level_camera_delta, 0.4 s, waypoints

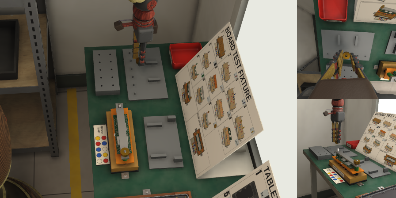R 58 1299 1150, 0 100 0, 22 0 -98, 25. Camera 1386, 5 80 60, 100 -7 0

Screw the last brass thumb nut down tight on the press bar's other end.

R488433462500450501475
